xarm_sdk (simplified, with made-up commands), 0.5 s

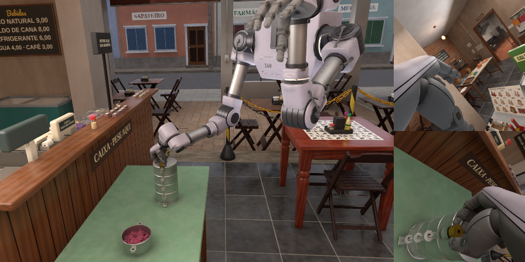R 420 -413 1023, -30 -6 -95, 22 -98 -1, 19, tips 14 30 124, 22 65 125, 5 62 125, -12 42 56, -28 39 51. L 566 291 1588, 57 5 -82, -82 -2 -57, 96, tips 15 12 123, 26 -105 124, 5 -106 125, -16 -106 122, -40 -102 103. Base. Camera 1082 676 1601, -60 -74 -31, -77 64 -3
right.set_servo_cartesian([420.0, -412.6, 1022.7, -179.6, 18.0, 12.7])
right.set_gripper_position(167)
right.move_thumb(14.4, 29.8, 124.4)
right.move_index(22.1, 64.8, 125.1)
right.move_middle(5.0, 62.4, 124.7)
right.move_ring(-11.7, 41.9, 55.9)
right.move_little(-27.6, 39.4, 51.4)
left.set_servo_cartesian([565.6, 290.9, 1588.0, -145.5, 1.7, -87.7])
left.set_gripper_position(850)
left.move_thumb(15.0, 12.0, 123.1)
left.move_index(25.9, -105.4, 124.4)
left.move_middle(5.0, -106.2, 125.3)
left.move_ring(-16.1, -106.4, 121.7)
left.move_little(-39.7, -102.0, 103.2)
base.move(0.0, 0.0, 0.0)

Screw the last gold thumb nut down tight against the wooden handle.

right.set_servo_cartesian([420.1, -411.0, 1023.7, -179.6, 17.5, 64.3])
right.set_gripper_position(219)
right.move_thumb(14.2, 26.3, 124.4)
right.move_index(22.1, 67.1, 125.1)
right.move_middle(5.0, 64.8, 124.6)
right.move_ring(-11.7, 41.2, 56.1)
right.move_little(-27.2, 38.8, 51.6)
left.set_servo_cartesian([565.6, 290.8, 1588.4, -145.5, 1.7, -87.7])
